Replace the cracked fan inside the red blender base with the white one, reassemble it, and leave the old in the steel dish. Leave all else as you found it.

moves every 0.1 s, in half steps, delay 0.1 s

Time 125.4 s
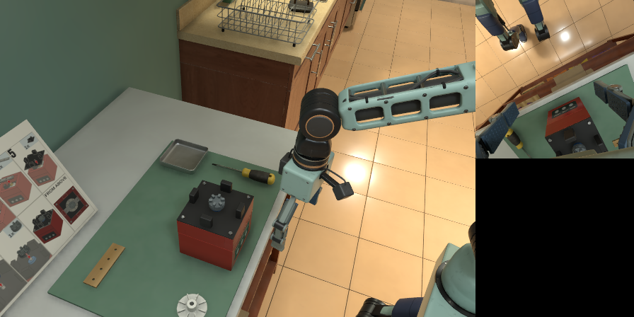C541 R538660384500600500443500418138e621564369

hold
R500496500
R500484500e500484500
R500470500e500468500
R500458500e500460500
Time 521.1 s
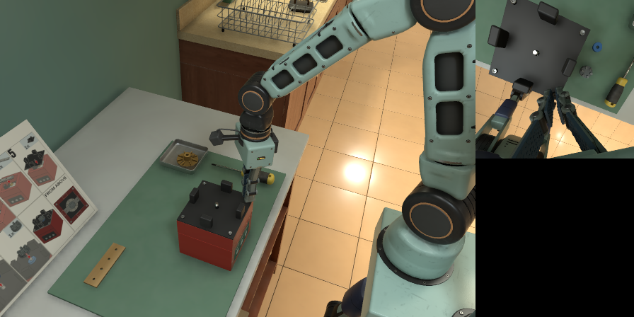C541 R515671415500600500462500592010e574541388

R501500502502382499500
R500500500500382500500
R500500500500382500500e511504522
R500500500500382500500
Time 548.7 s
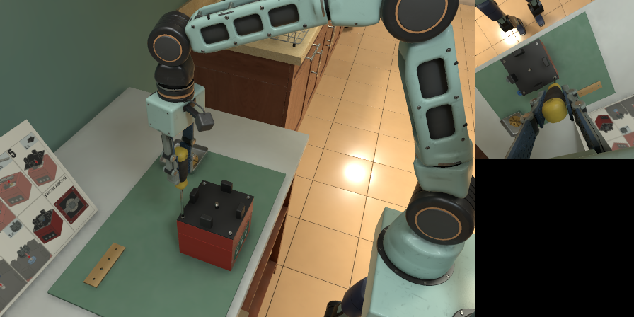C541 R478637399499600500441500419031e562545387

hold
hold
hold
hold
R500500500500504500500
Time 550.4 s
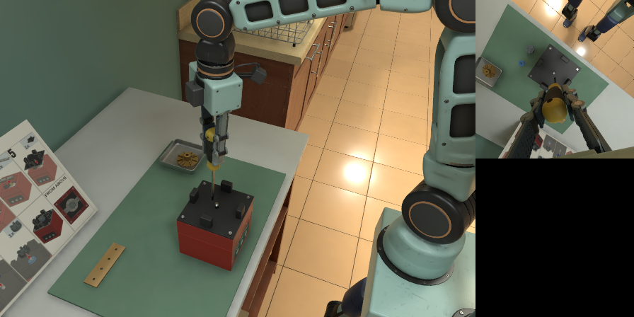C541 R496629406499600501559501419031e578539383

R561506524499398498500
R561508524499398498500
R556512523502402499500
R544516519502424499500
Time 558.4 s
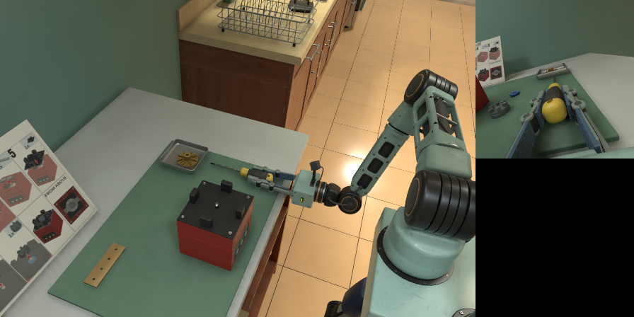C541 R525706465407506536536500593031e622622456

hold
R500498500
hold
hold
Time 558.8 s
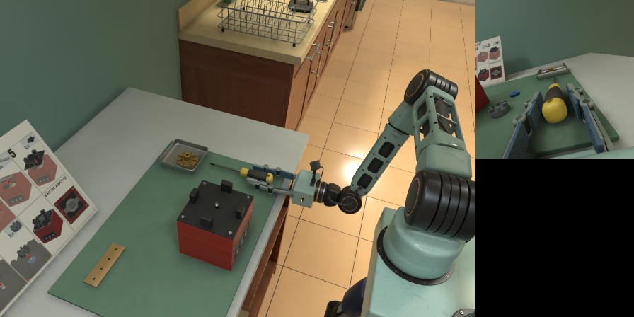C541 R525706465407506536536500593053e622622456

hold
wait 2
R500476500
R500446500500500500488
R498410501
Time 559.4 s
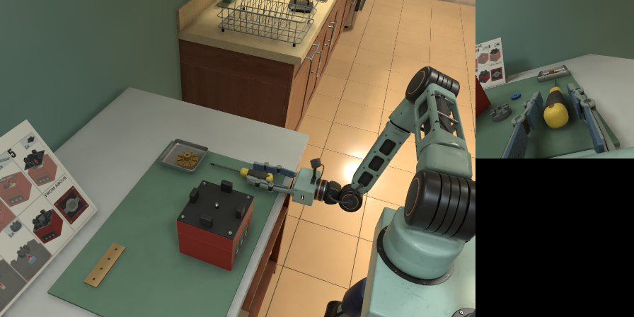C541 R525702465407506536536500593052e622620456

R496386500496496500500
R489386494479482495500
R482404488467464487500
R479440485479442467500
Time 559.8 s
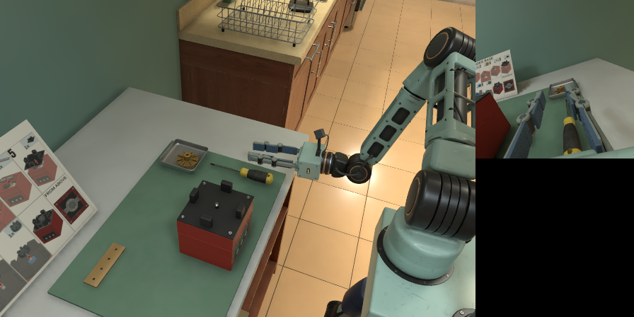C541 R523679464404512526527509596041e622593450

R480472486499424453500
R483492489522416451500
R485500489537412458500
R484506487545410465500
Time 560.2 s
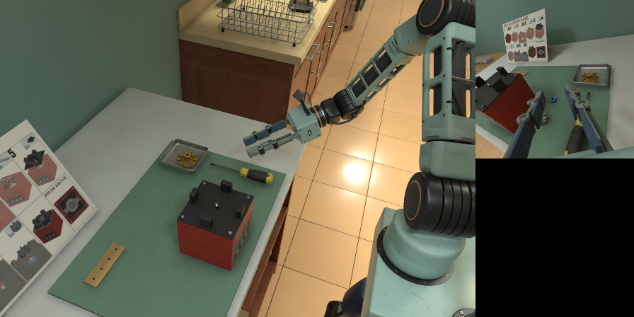C541 R519673461414545475474503596041e605568438

R484510487548410475500
R482512486549408483500
R482514488549406489500
R482518488548406496500
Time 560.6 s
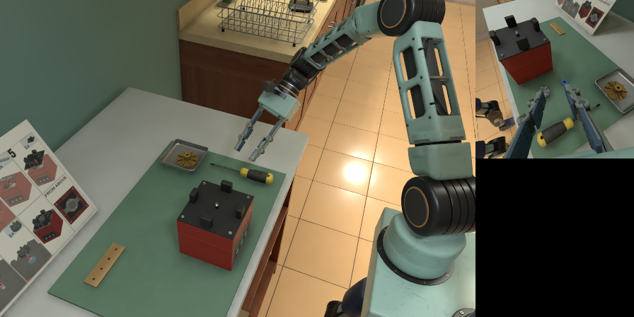C541 R516675459453572450418484555041e585567436

R482518488546406503500
R482516488543406507500
R483516489542404509500
R481518490539404513500
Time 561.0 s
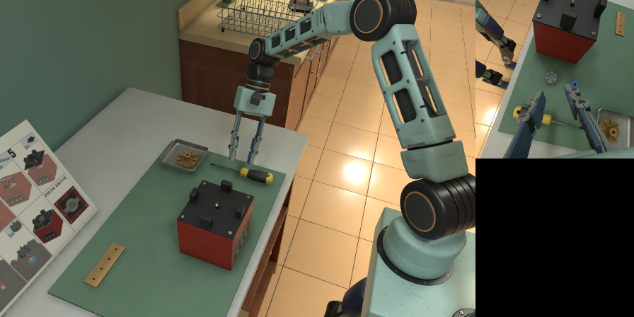C541 R512678456486589456405475479041e571568433

R479518489536404514500e477490479
R479518489531402514500
R477518490529400514500
R477518490527400515500
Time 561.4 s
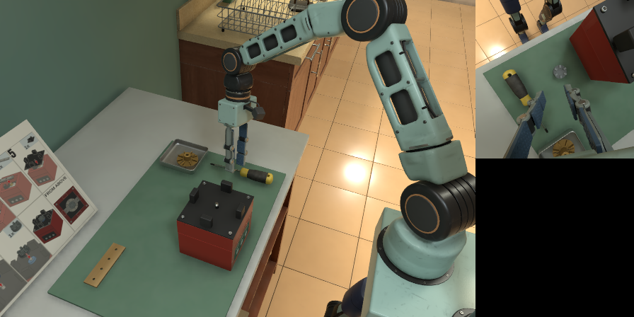C541 R508682454501597474442480421041e565566428

R477518490525398516500
R476520488520398514500
R474518489517398511500
R472518489510396509500
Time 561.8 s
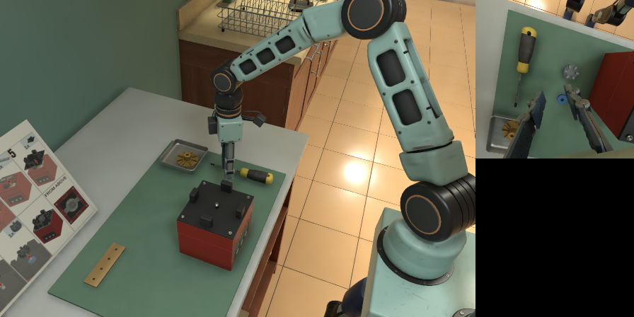C541 R503686452502600495516494401041e563563424

R473520487504396505500e502524527
R471522486501400502500e498534533
R466524485500410500500e490536530
R469532486500444500500
